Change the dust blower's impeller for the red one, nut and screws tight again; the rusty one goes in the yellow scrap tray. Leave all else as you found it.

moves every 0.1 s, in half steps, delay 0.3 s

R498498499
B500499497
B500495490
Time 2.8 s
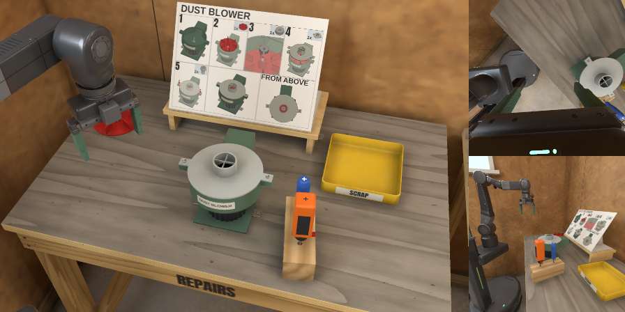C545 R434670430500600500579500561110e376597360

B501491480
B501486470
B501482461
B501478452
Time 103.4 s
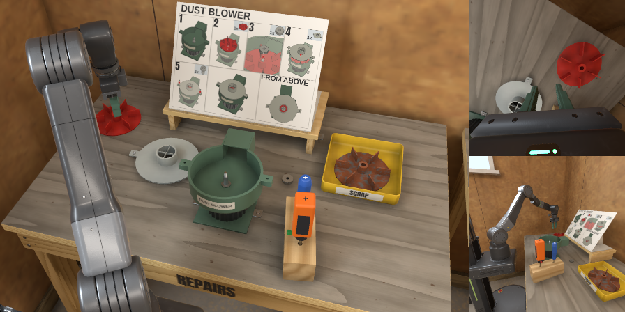C545 R410720520501600499474501597036e419624436

R482542556
R491528536
R497512516
hold
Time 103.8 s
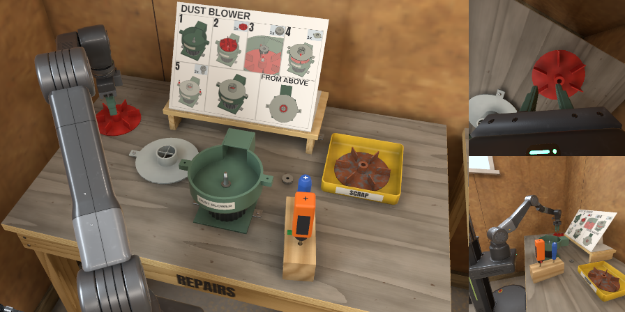C545 R403733537500600499474501597036e413642451

hold
hold
hold
hold
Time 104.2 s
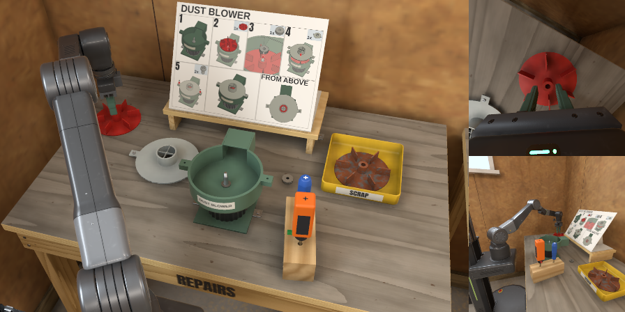C545 R401737542500600499474501597036e412649455

hold
hold
hold
R505498497
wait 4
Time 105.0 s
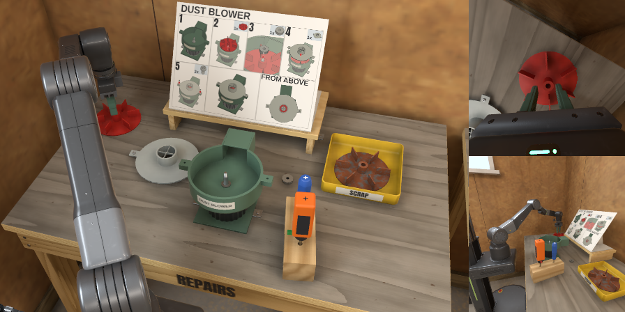C545 R402737542500600500474500597036e412649455

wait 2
R502510501
R502522504
R500528503
R501526498
R503526497
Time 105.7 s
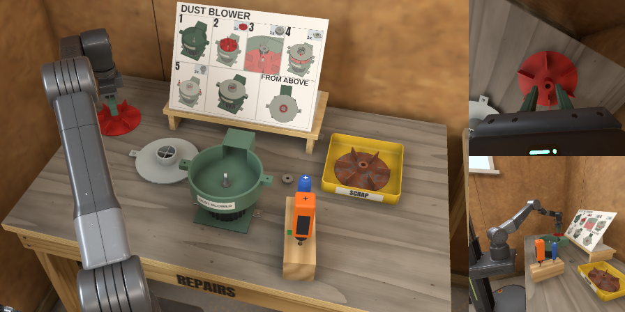C545 R402739542500600500474500597036e412649455

R501524498
R501514498
hold
hold
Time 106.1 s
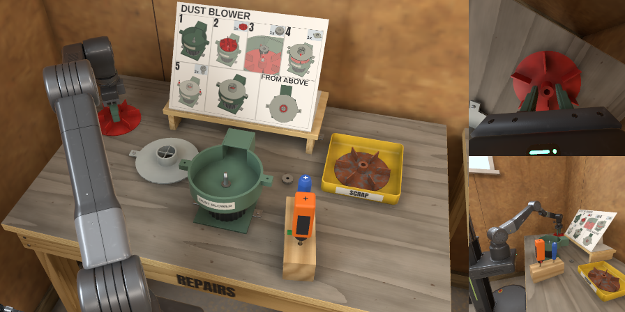C545 R402745543500600500474501597036e411652457

R501498498500500500464
hold
hold
hold
hold
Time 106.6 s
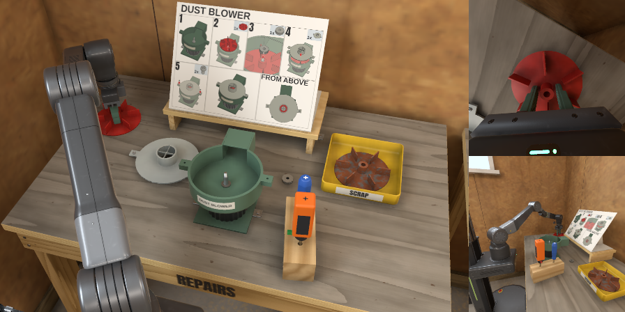C545 R402747543500600500474500597036e411653457

hold
R500476497
R501454493
R504424477
R510410454
R516422428
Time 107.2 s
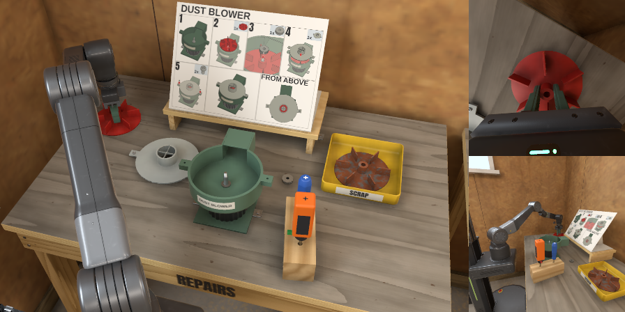C545 R402746543500600499474501597026e411653457

R526448407
R541460404
R556460411
R569460420
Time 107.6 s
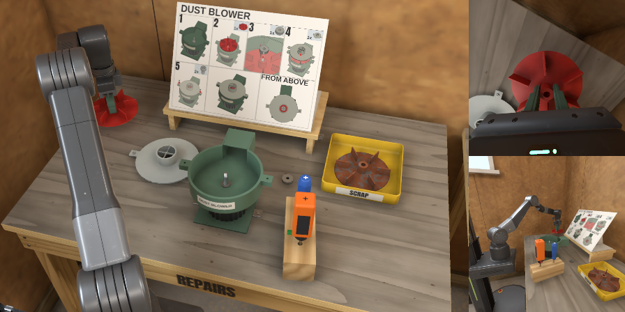C545 R403730534500600500474500597026e414638448

R577462426
R582462430
R585460433
R585460433
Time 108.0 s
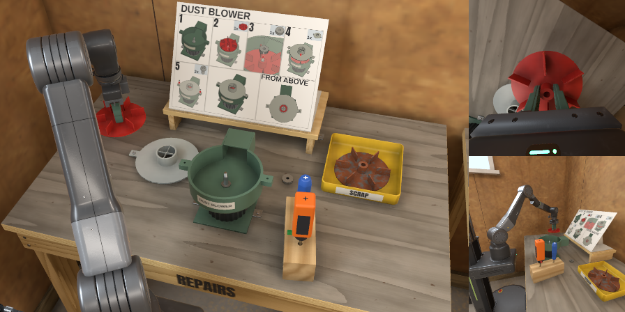C545 R415723514500600500474500597026e421621432

R583460434
R583462434
R583462434
R583460434
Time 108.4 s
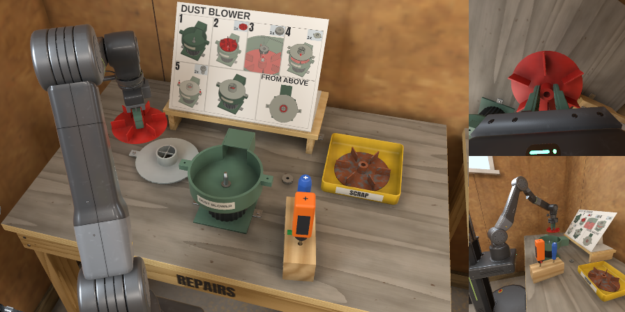C545 R432715499500600500474500597026e430610419

R583460434
R585460433
R585462433
R583462434
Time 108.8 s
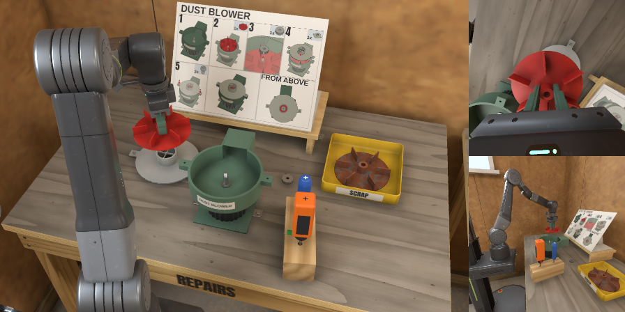C545 R450708484500600500474500597026e438603405

R583462434
R585470433
R582486433
R570520444
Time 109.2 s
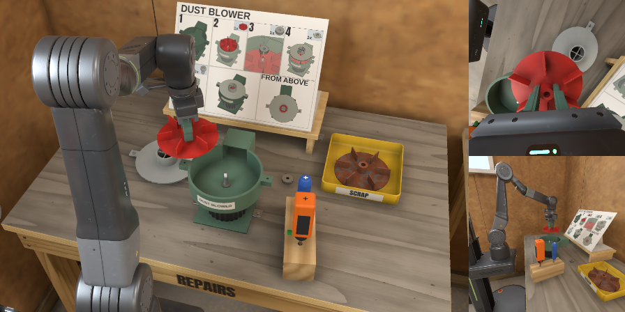C545 R468700470500600500474500597026e443599392

R553548458
R531552479
R512540492
R501520498
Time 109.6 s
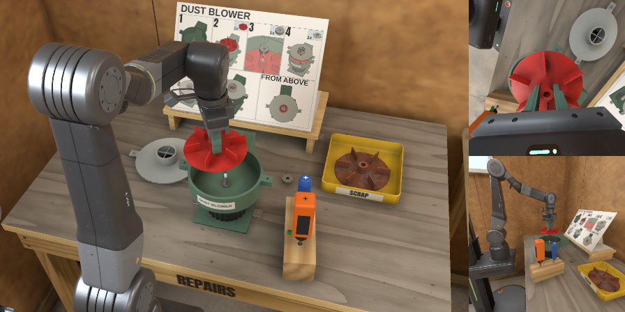C545 R485699456500600500474500597026e446598384

hold
hold
hold
hold
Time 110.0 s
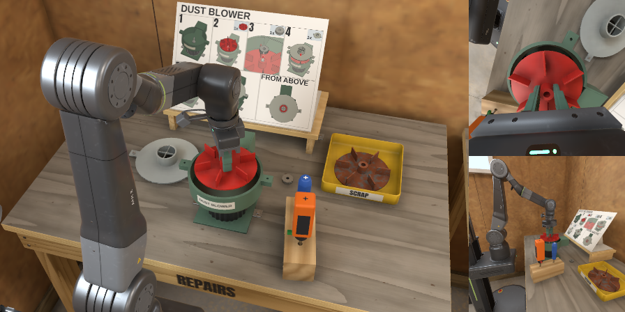C545 R489709453500600500474500597026e448599388

hold
R500496497
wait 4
R498496499
R497498500
hold
hold
hold
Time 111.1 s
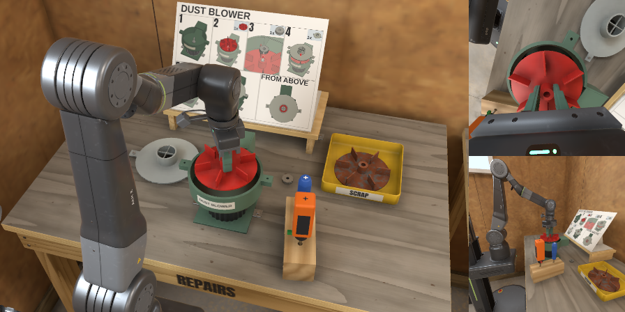C545 R490709453500600500474500597026e448599388

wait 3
R497508497
R497520497
R497526497
R498526499
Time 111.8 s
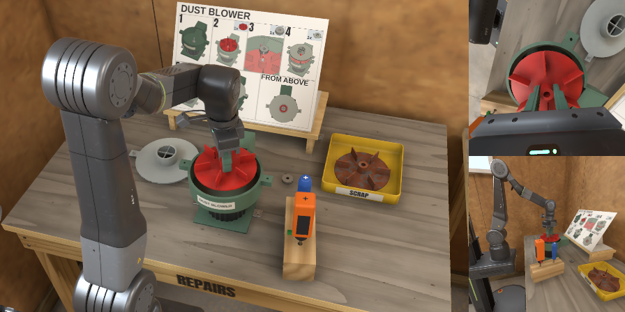C545 R489709453500600500474500597026e448599388

R498526499
R500526497
R498526499
R498524499
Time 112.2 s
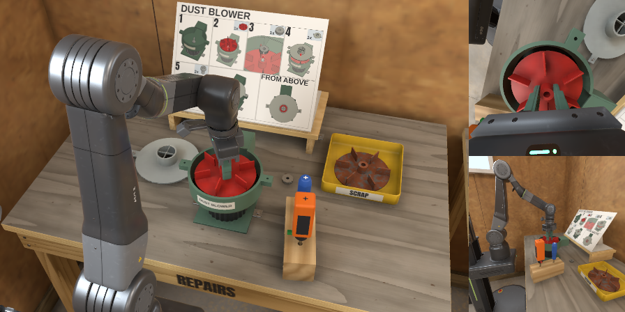C545 R489716453500600500474500597026e449600392

R498514499
R498506499
hold
hold
